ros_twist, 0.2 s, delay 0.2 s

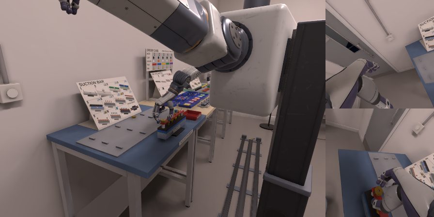R 413 -18 960, -9 5 -99, 56 83 -1, 39, tips 15 20 124, 24 74 125, 6 73 125, -10 40 66, -22 39 59. L 353 353 1378, 0 0 -100, -88 -48 0, 96, tips 15 12 123, 21 -106 124, 4 -106 125, -13 -107 122, -28 -104 102. Base. Camera -115 624 1257, 62 -74 -28, -77 -64 1

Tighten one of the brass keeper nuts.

right_twist: {linear: {x: 0.005, y: -0.004, z: 0.000}, angular: {x: -0.02, y: 0.00, z: 0.97}}
right_gripper: {position: 0.039}
right_thumb: {thumb_x: 0.000, thumb_y: 0.000, thumb_z: 0.000}
right_index: {index_x: 0.000, index_y: 0.000, index_z: 0.000}
right_middle: {middle_x: 0.000, middle_y: 0.000, middle_z: 0.000}
right_ring: {ring_x: 0.000, ring_y: 0.000, ring_z: 0.000}
right_little: {little_x: 0.000, little_y: 0.000, little_z: 0.000}
left_twist: {linear: {x: 0.000, y: 0.000, z: 0.000}, angular: {x: 0.00, y: 0.00, z: 0.00}}
left_gripper: {position: 0.096}
left_thumb: {thumb_x: 0.000, thumb_y: 0.000, thumb_z: 0.000}
left_index: {index_x: 0.000, index_y: 0.000, index_z: 0.000}
left_middle: {middle_x: 0.000, middle_y: 0.000, middle_z: 0.000}
left_ring: {ring_x: 0.000, ring_y: 0.000, ring_z: 0.000}
left_little: {little_x: 0.000, little_y: 0.000, little_z: 0.000}
cmd_vel: {linear: {x: 0.000, y: 0.000}, angular: {z: 0.00}}
